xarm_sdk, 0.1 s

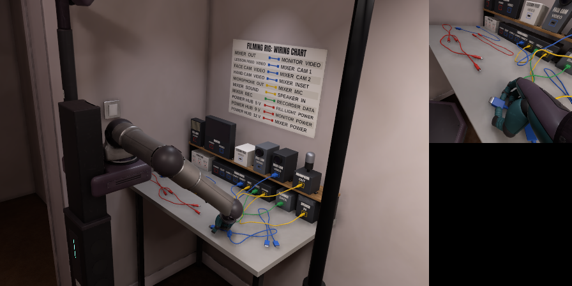R 331 -274 -4, -19 36 -91, 88 48 0, 6, tips 19 31 107, 18 62 108, 6 44 63, -10 41 58, -21 39 53. Base. Camera -594 -1186 858, 66 67 -34, 72 -69 5
arm.set_servo_cartesian([330.7, -274.5, -3.7, 179.9, -23.9, 118.5])
arm.set_gripper_position(57)
arm.move_thumb(19.1, 31.4, 106.9)
arm.move_index(18.3, 61.6, 108.1)
arm.move_middle(6.3, 44.1, 63.4)
arm.move_ring(-9.7, 41.0, 57.6)
arm.move_little(-21.0, 39.3, 52.9)
base.move(0.0, 0.0, 0.0)

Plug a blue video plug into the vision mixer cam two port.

arm.set_servo_cartesian([331.2, -274.5, -2.1, 180.0, -23.9, 118.4])
arm.set_gripper_position(0)
arm.move_thumb(21.3, 59.5, 88.0)
arm.move_index(24.3, 34.1, 87.7)
arm.move_middle(6.3, 44.6, 63.1)
arm.move_ring(-9.8, 41.1, 57.3)
arm.move_little(-20.3, 38.2, 53.9)
